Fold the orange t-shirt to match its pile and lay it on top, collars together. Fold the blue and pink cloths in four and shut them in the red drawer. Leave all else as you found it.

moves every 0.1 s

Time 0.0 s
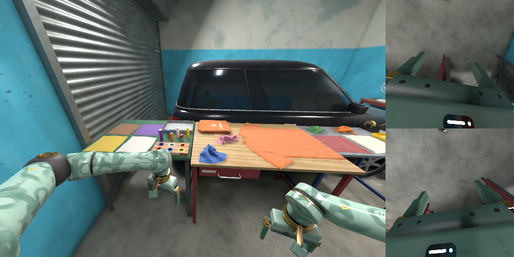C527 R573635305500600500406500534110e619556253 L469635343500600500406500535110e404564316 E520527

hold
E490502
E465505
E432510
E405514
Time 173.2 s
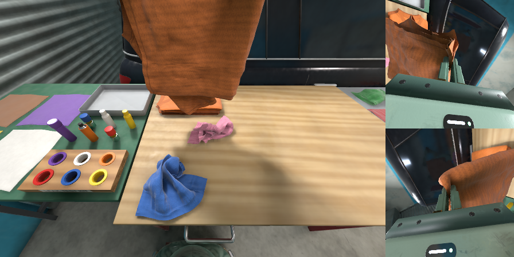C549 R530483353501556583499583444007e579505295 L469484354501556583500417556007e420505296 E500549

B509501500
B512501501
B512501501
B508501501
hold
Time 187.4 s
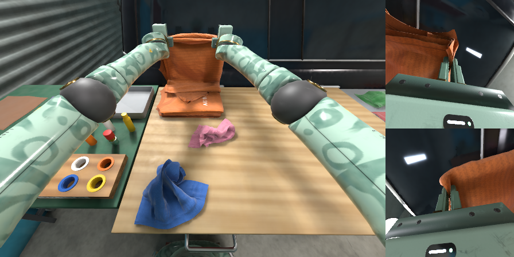C549 R531545428501511599499599489006e555544305 L471545429502511599500401511007e445543306 E500549

R501513490497500500500 L499514489497500500500
R500515486497500500500 L500514487496500500500
R500514484496500500500 L500514484497500500500
R500515483496500500500e521512497 L500515483497500500500
R500515483496500500500 L499515482496500500500
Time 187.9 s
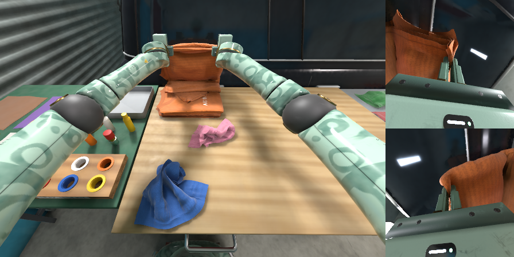C549 R531553422502518598499598482006e566552304 L471553423502517599500401517007e434552306 E500549

R500516482496500500500 L499515483496500500500e482510497
R500515482496500500500 L500515483496500500500
R500515483496500500500 L500516483496500500500
R500515484496500500500 L500515483496500500500
R500516483495500500500 L500515483495500500500
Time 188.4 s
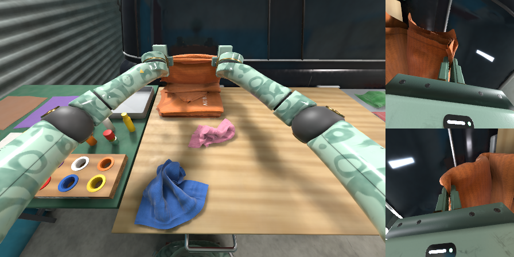C549 R531562413501525597499597475006e574558302 L470562414502525597500403525007e426558303 E500549

R500514484495500500500 L500514484495500501500
R500514484496500500500 L499514485495500501500
R499513485496500500500 L500513485496500500500
R500514485495500500500 L500513485496500500500
R500513486495500500500 L500513485495500500500
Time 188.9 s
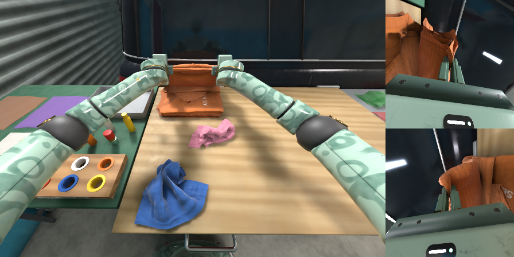C549 R531570405501533594499594467006e578563300 L470569406502533595501405533007e421563301 E500549

R500514485495500500500 L500514485495500500500
R500513485495500500500 L500513486495500500500
R500513485495500500500 L500514486495500500500
R500513485495500500500 L500513485495500500500
R500512486496500500500 L500512486495499500500
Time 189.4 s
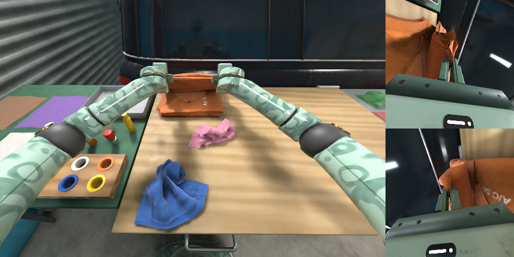C549 R531577397501541591499591459006e581567297 L470577398502541591501409541007e418567299 E500549

R500508491497500500500 L500508491
L500502497499500500500
hold
L499499499499500500500
hold
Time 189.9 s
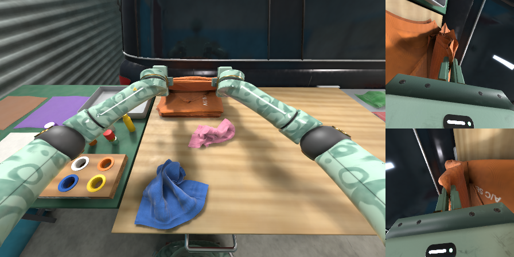C549 R531579395501544590499590456006e582568296 L470579396501544590501410544007e417568298 E500549

L500499499
hold
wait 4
R500505494498501500500 L500505494498500500500
R500511488496501500500 L500511488497500500500
R500513485496500500500 L500513485496500500500
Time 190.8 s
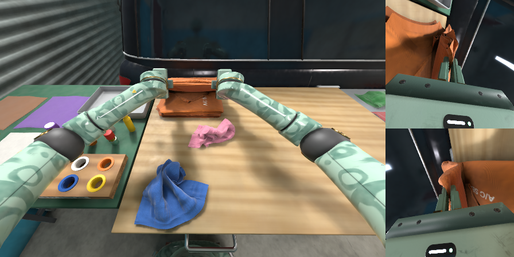C549 R531582393502546589499589454006e582570296 L470581394501546589501411546007e416570297 E500549

R500513485496500500500e508504496 L500513485496500500500
R500513485496500500500e507504496 L500513486495500500500
R501514485496500500500 L500515486495500500500
R500514485495500500500 L500513485496500500500
R500515485495500500500 L500515484495500500500
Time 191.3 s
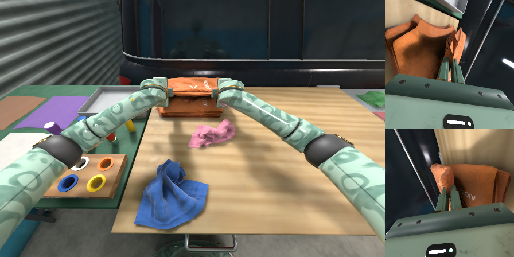C549 R531589385501553585499585447006e586573293 L470589386501553585501415553007e414573295 E500549

R500514486495500500500 L499514485495500501500e495503496
R500514486495500500500 L500514487495500500500
R500512488496500500500 L500513488495500500500
R500511489497500500500 L500511490496500500500
R500510491497500500500 L500509491497500500500
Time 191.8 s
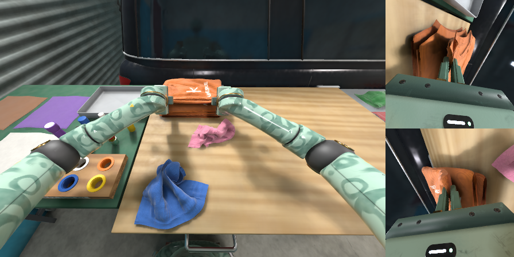C549 R531597379501559581499581441006e587576291 L470596380501559581501419559007e412576293 E500549

R500508493497500500500 L500508492497500500500
R500505495 L500505495
L500502498
hold
hold
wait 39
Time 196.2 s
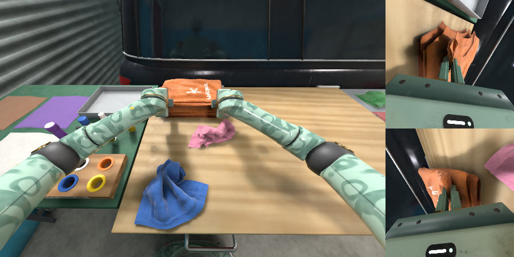C549 R531599377501560580499580440006e587577290 L470599378501560580501420560007e412577292 E500549

R500501496501500500500 L499501496501500500500
R501502493502500500500 L499502493502500500500
R501503492502500500500 L499503492502500500500
R501502493502500500500 L498503493502500500500
R501503495 L499502495
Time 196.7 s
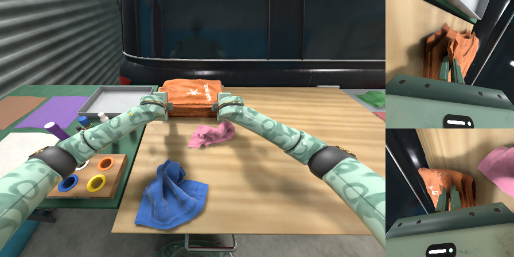C549 R531600375501558582499582442006e589579288 L469600375501558582501418558007e410579290 E500549

L499501497
R501500499
R501499499500500500515 L500500499500500500515
R500497498 L500498498
R500496497 L500496497500500500507
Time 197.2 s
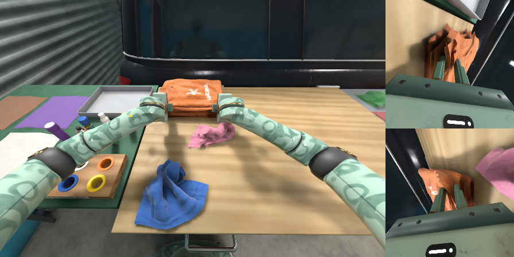C549 R531600374501558582499582442021e590579288 L469600375502557582501418557024e409579289 E500549

R500496494 L500496494
R500498490 L500498490
R500499486 L500499486499500500500
R500500484498500500503 L499499484498500500500
R500499483496500500500 L500499483497500500500
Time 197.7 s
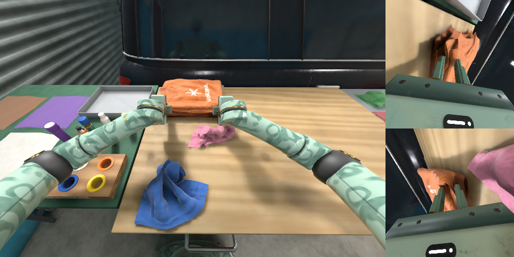C549 R531599368501559581499581441024e591580286 L469599369502559581501419559024e407580288 E500549

R500498482495500500500 L501498482495500500503
R499496482494500500500 L501496482493500500500
R499493481492500500505 L500493482491500501503
R499485480489500500500e498491507 L500486480489500501500e501490507
R500477480486501499504 L500478479486500500504
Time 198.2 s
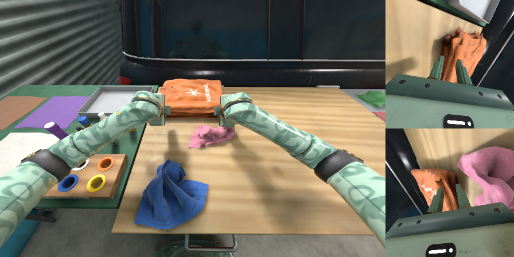C549 R531596359501569573499573431029e592580286 L469596360501569573502427569030e407579288 E500549

R500470480484501500500 L500469479484499500500
R500466479483500500504 L500466479483500500504
R500463478483500500500 L501463478483500500500
R500465478484500500500 L501465478484500500500
R500478486489500500500 L500477486490500500500
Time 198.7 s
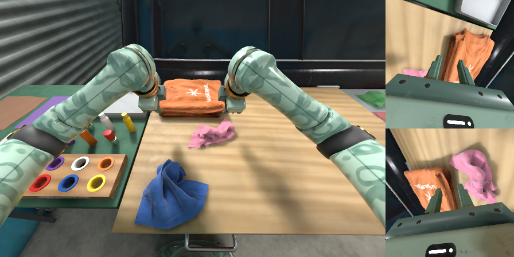C549 R531578347500587549499549413037e590565295 L469578348501587549502451587038e409565296 E500549

R500491494
L500499499
R500499500
B499500500
B491501500
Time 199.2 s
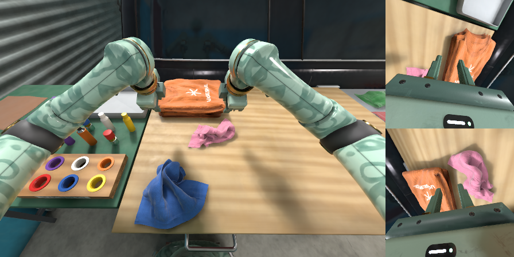C549 R531578347500588547499547412037e590562296 L469577348501588547502453588038e408561297 E500549

B476504499
L500498497500500500500 B461506498
B451508497
B448509496
B452508498
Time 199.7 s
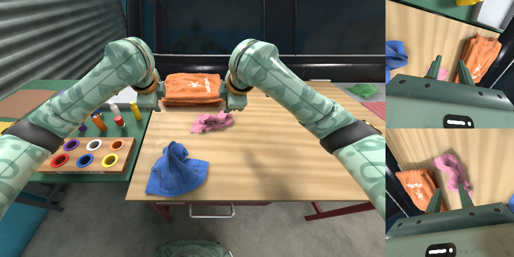C549 R531577347501588547499547412037e591562299 L469577348501588547502453588038e409561300 E500549

B463505499
B478503500
hold
hold
hold
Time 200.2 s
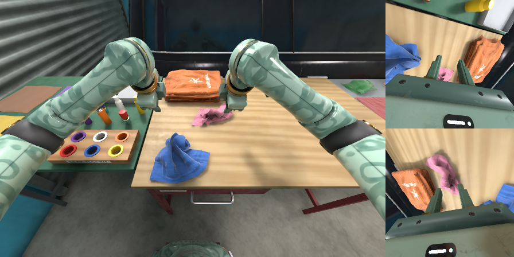C549 R531578347501588547499547412037e590562295 L469578348501588547502453588038e408561297 E500549

hold
hold
hold
hold
R497501494497495498500 L500501490497500500500
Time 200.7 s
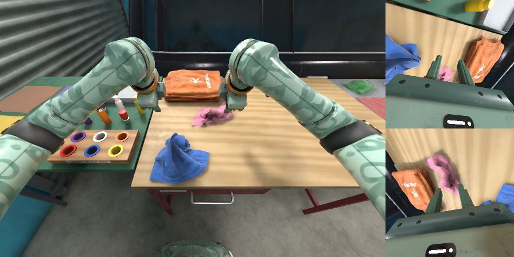C549 R531578346500589546499546411037e590562296 L469577347501588547502453588038e408561297 E500549

R495502489495489497500 L499502480495500500500
R494502487494487496500 L498503476493500500500
R494503487493487496500 L499503477493501500500
R493503487493487496500 L499503478493501500500
R493503487493486496500 L499503477493501500500
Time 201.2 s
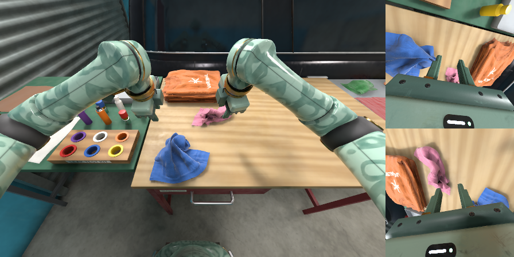C549 R527579340497593536523535409037e590560297 L468579336501593536503464593038e404556297 E500549

R494503487494487496500 L499503476493500500500
R494503488494487495500 L500503476493500501500e496493499
R494503488493487495500 L500503477492500501500
R493503487493487496500 L499503477492501500500
R494503487493487496500e498491504 L499503477493501500500
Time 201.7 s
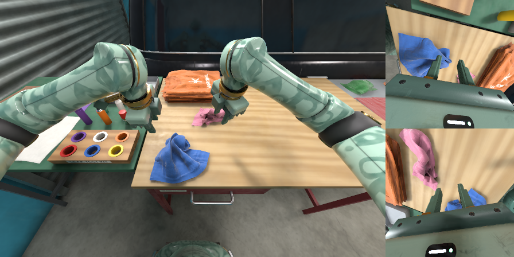C549 R524581334498597524547522415037e588557298 L468581324501597524504476597038e401552296 E500549

R494503487493487496500e499487504 L499504477493500500500
R494504487493487496500 L499504477493500500500
R493504487494487496500 L499504478493501500500
R493506487495485497500 L500506478494501500500
R493508487496484498500 L500508479495501500500
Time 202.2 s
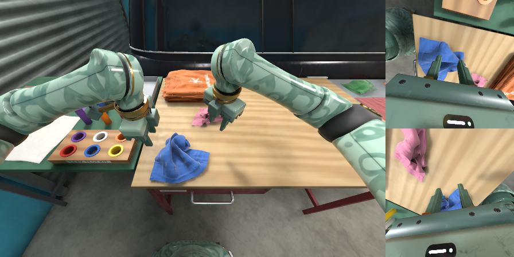C549 R520584327500599513569509428037e586554300 L467584312500599513505487599038e398550295 E500549

R493510486496484499500e499503500 L500510479496501500500
R493509485496484499500 L500510479496501500500
R493509485496483499500 L500510479496502500500
R493510485496483499500 L500510480496502500500e498508497
R493510486496484499500 L500510480496501500500e499509497
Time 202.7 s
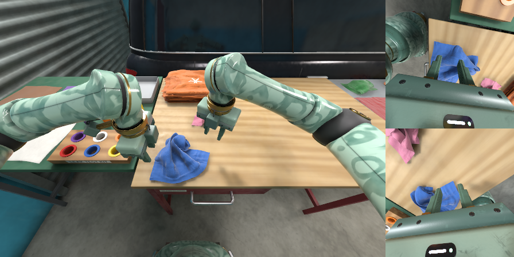C549 R517590320499600505587503451037e584557300 L467590302501600506507494600038e397553293 E500549

R493511486496484499500 L501510480496501500500e500508498
R494512487496483499500e496505500 L501512481496502501500e500508498
R495513489497484499500 L500513484496502501500e501511498
R496514493498490500500 L500515489497501500500e499514496
R497518495 L500518493
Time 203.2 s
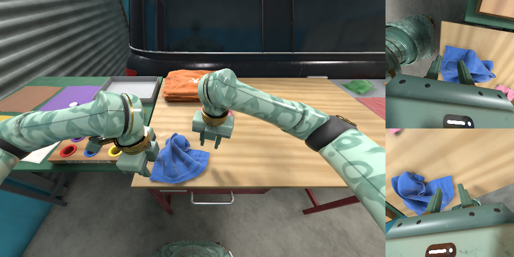C549 R514597315500600500597500474037e582562299 L467597294500600500510500600038e397558292 E500549

R499520497500500500500 L500520497
R500520498 L500520498
R500513499 L500513499
hold
hold
hold
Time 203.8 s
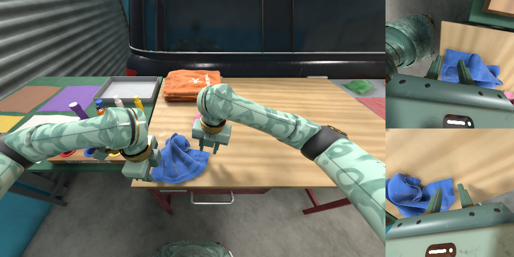C549 R513603314500600500596500474037e581569297 L467603293500600500510500600038e396564290 E500549

R499510498500500502494 L501510497502500500494
R497520497500500503500 L503520495504500500500
R498521497500500503500 L503521496
R499515498 L501516498e501517492
R500510499 L499512499e501514492
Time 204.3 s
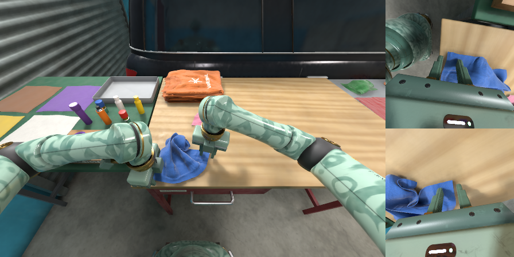C549 R513611313496600500596503474031e581577293 L468611292500600503510497600032e397571287 E500549

R499508499 L500509500
R500505500 L500506500
R500505500 L500504500
hold
hold
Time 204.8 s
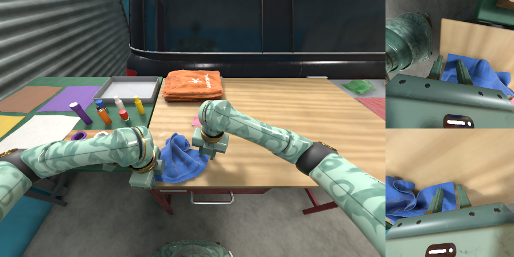C549 R513613314496600500596504474032e581579292 L468614292500600503510497599032e397574285 E500549

R500503500500500499496 L500502501500500500496
R499502500500500500492 L500502501500500500492
R498502500 L500502502
R498502501499500500496 L500502502500500500496
R497502501 L500502503
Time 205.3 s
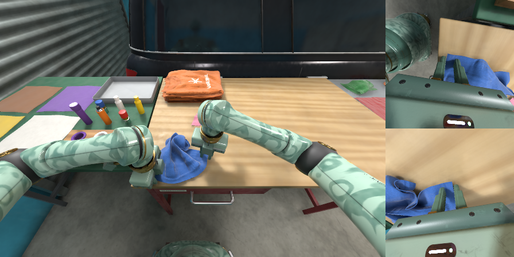C549 R512613314496600500596504474020e580579292 L468614293500600504510496599020e397574285 E500549

R497502501500500499495 L500502503500500500495
L500502503
R498503500500500500496 L500502502499500500496
R498503500 L500502503
R497503500499500500494e496504498 L500502503500500500494
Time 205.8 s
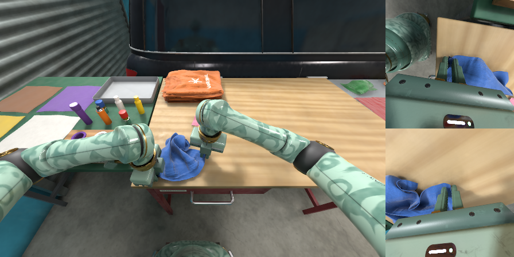C549 R511613314496600500596504474011e579579293 L468614294500600503510497599011e397574286 E500549

R496503501499500500494e494504499 L500502504500500500494
R496503501e495503500 L500503504
Re497502500
hold
hold
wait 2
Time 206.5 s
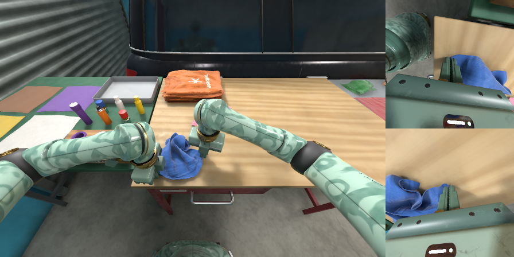C549 R510613315496600500596504473002e578579293 L468614295501600503510497599003e397574286 E500549

R501495499500505499500 L500494502500499500500
R503487497501510498500 L500486503500498500500
R504480497502512499500 L500480502500498500500
R505478496502512499500 L500478501
R506479496501512499500 L500478502500499500500
